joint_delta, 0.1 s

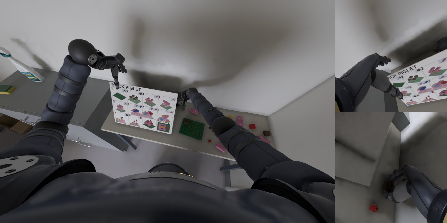R joints 45 -2 -40 32 58 -44 -67, 637 -9 782, 15 -5 -99, 35 94 0, 30, tips 15 22 124, 24 66 126, 6 68 125, -10 40 66, -21 39 59. L joints 35 42 -17 117 40 -98 31, 536 282 1110, 0 0 -100, -100 0 0, 96, tips 15 12 123, 21 -106 124, 4 -106 125, -13 -107 122, -28 -104 102. Torso joints 811. Base. Camera 118 6 1507, 52 5 -85, 9 -100 0

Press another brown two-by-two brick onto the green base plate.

R500500500499500500499485t500502500i500497500m500496500r500500500l500500500 B500500500
